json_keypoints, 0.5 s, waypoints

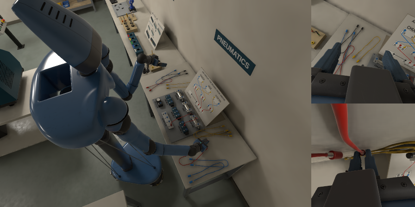R 614 -269 819, 77 27 -57, -34 94 0, 13. L 503 371 1178, 72 26 -64, 34 -94 0, 94. Base. Camera 175 -661 2134, 12 56 -82, 93 -34 -10
{"right": {"points": [521.8, -302.1, 887.4, 619.9, -284.4, 818.5, 609.0, -253.8, 818.5]}, "left": {"points": [416.3, 339.3, 1255.2, 522.5, 317.5, 1178.3, 483.3, 424.5, 1178.3]}, "base": [0.0, 0.0, 0.000]}

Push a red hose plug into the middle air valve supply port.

{"right": {"points": [522.6, -301.2, 902.4, 618.4, -277.2, 833.6, 611.5, -258.2, 833.5]}, "left": {"points": [417.2, 339.2, 1255.0, 523.3, 317.4, 1178.1, 484.1, 424.4, 1178.1]}, "base": [-0.1, 0.0, 0.000]}
